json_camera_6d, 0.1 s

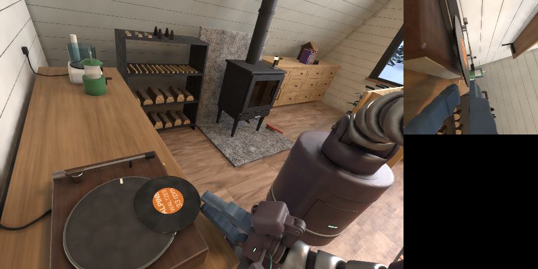R 14 174 515, -81 -42 41, 16 -83 -54, 22. Camera 519, 16 -82 -55
{"arm": {"position": [0.014, 0.174, 0.515], "rotation": [-0.563, 0.372, -0.738, 0.161, -0.827, -0.539], "gripper": 0.022}}

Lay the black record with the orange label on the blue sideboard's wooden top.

{"arm": {"position": [-0.007, 0.164, 0.523], "rotation": [-0.561, 0.374, -0.739, 0.160, -0.826, -0.540], "gripper": 0.022}}
